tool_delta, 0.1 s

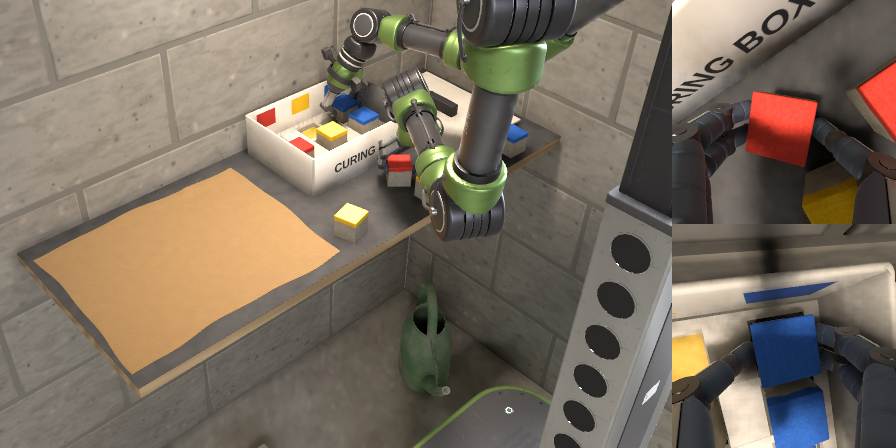R 32 975 1654, -1 92 40, 77 -25 59, 47, tips 0 -32 144, 12 32 146, -12 32 146. L 151 986 1423, -27 92 29, 96 25 12, 46, tips 0 31 144, 12 -32 146, -12 -32 146. Base. Camera 1025, 1 63 78, 100 -1 0

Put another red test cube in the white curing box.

R500499500500500500503t500498500i500503500m500503500 L504497488500500500484t500470489i500526493m500526493 B500500500
